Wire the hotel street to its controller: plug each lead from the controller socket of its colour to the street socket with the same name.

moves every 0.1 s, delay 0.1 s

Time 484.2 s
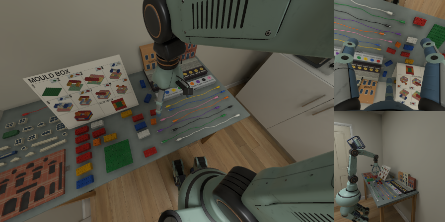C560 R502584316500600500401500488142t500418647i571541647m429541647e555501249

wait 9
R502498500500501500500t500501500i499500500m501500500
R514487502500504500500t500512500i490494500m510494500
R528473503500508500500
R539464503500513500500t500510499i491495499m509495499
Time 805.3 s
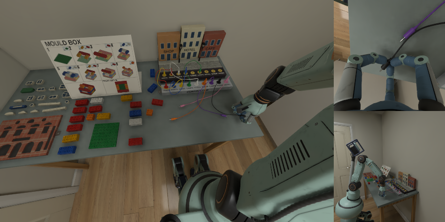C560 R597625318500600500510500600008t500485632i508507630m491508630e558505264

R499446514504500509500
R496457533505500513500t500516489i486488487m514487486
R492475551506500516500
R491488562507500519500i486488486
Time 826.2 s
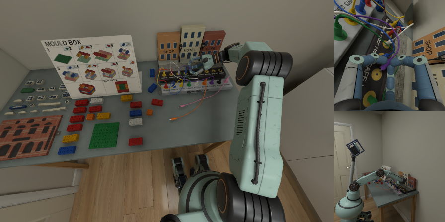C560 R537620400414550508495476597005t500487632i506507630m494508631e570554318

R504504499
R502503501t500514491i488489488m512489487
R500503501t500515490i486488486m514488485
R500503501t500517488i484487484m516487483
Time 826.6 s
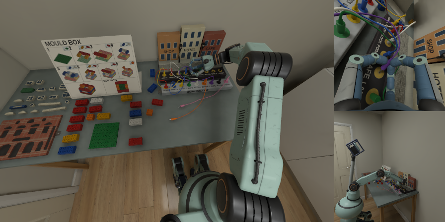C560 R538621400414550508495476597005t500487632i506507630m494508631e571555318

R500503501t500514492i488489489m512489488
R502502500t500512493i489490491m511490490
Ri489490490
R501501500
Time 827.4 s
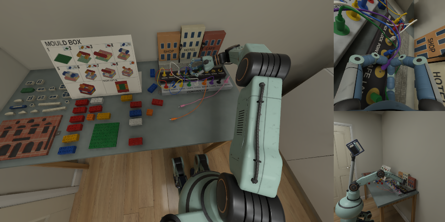C560 R539622400414550508495476597005t500487632i506507631m494508631e572556319

R506501501497502498500t500512493i490490491m510489490
R509501501496502497500i490491491m509490491
R510501501496502496500t500511493i490491491
R510502501495503493500i490491491m508490491
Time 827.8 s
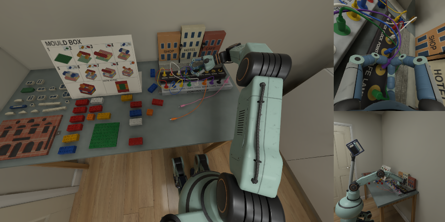C560 R541622400415553508496480598006t500487633i508507632m495509632e572556319

R509503501495503491500m507490491
R508503501495503490500i490491492
R507503501495503489500t500511493m506490492
R504502501497502488500i491492493
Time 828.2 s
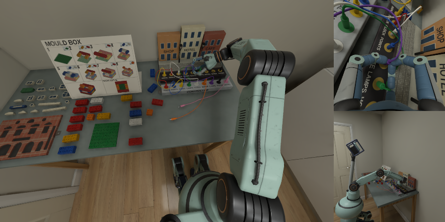C560 R544622400423563507499488599006t500487634i508507631m496509632e571554317

R501503501498501488500
R500504501499500490500
R500504500499500492500t500511493
R501504500499500495500
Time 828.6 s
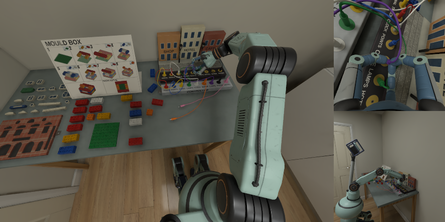C560 R545623401433574506498491600006t500486634i508507631m496509632e568550317

hold
R500504500500500499500
R500504500
hold
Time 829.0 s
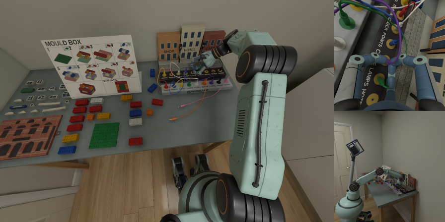C560 R545623401436576506498491600006t500486634i508507631m496509631e567549316

hold
R500502500m506491493
R500501500t500508494i495495496m502493495
R499500500499500496500t500502497i502499500m495497499
R499500500499500491500t500497498i507502501m490500501
R498498499498500481500t500497499i508502502m489500502
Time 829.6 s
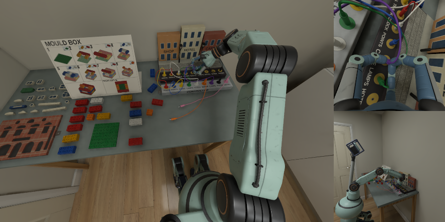C560 R545623401437578505498492600007t500486634i508507631m496509631e566549316

R497496499497500472500t500497499i507502502m491501502
R496493500497500466500m493500501
R497493501497500465500i501500500
R498492501498500472500t500501500
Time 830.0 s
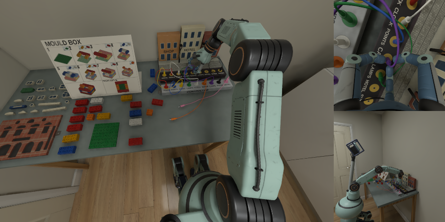C560 R545622400470595502496497600020t500482632i516509633m484510633e557544314

R498494501499500480500t500501500i499500500m501500499
R499497500500500490500m503500499
hold
R500500500500500499500m502500500
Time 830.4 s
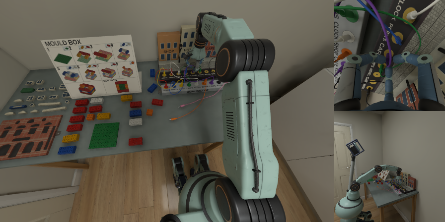C560 R545620400499600500495500600020t500483632i515509632m483509633e549545314

hold
hold
Rt500504500i496498500m504498500
hold
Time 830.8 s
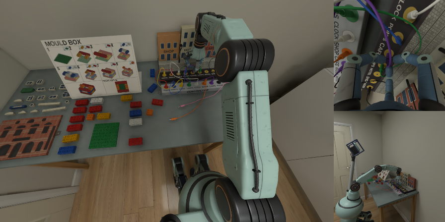C560 R545620400500600500495500600019t500483632i515509633m485509632e549545314

Rt500504500i496497500m504497500
Rt500504500i496497500m504497500
Rt500504500i496497500m504497500
Rt500504500i495498500m504498500
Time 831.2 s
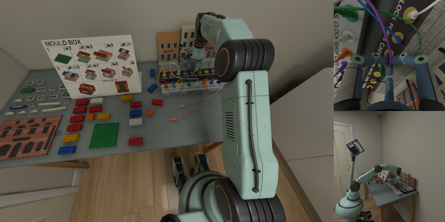C560 R545620400500600500495500600008t500488632i511506633m489506633e549545314

Rt500504500i495498500m505498500
Rt500499500i495498500m501500500
Rt500499500i495497499m500500499
Ri495497499
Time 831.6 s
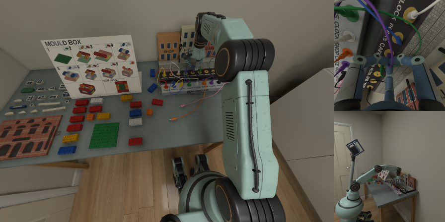C560 R545620400500600501495499600001t500491633i506504634m492505634e549545314

Rt500504498i495497496m506496496
hold
Rt500505497i496498495m507496496
R500502500i495497495m507496495
R501503501t500506497i494497495m508495495
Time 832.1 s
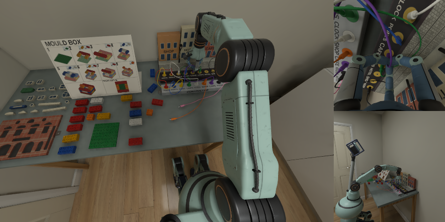C560 R545620400500600500495500600000t500490633i504502633m492505633e549545314

R501504501t500506496i493496494m509495494
R500507500t500507496
R500511500t500507495i492495493m510494493
R500515500t500508495i491495493m511493492
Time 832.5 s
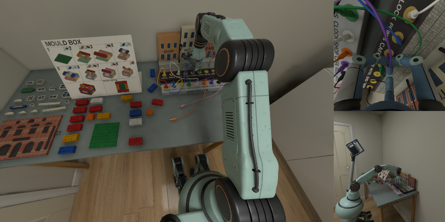C560 R545620401500600501495499600000t500490632i504502632m492505633e549545315

R500518500i491494493
R500519501t500509495i489494492m512492491
R501517501i488493491m513492491
R501515500t500510494i487493490m513491490
